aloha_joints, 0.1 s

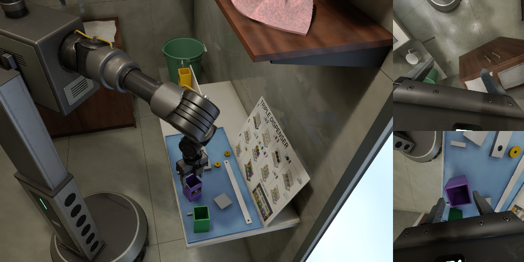R joints 73 106 -131 121 -35 -21 -150, 117 -558 958, 0 0 -100, 89 -46 0, 66. L joints 125 37 -126 98 -73 25 147, 540 330 1261, 0 0 -100, 0 100 0, 110. Torso joints 938. Camera -493 -888 1941, 62 32 -72, 47 -88 1
[2.176, 0.638, -2.199, 1.713, -1.266, 0.437, 2.561, 1.00, 1.271, 1.845, -2.285, 2.109, -0.617, -0.369, -2.624, 0.60, 0.938]

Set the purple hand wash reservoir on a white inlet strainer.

[2.176, 0.638, -2.199, 1.713, -1.266, 0.437, 2.561, 1.00, 1.225, 1.800, -2.309, 2.087, -0.538, -0.373, -2.623, 0.60, 0.938]
